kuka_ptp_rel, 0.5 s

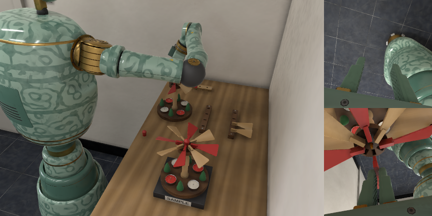R joints 77 67 -67 103 -109 111 70, 424 -300 1010, -17 38 -91, -93 -36 3, 6. L joints 58 -24 122 141 111 114 -145, 125 379 799, 0 0 -100, 33 -95 0, 44. Torso joints 334. Base. Camera -535 -897 1631, 67 45 -59, 55 -83 0

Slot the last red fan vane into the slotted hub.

R: PTP_REL {A1 -1.64, A2 -0.08, A3 -0.18, A4 -0.09, A5 -0.03, A6 -1.94, A7 0.28}
R: GRIP(0.0)
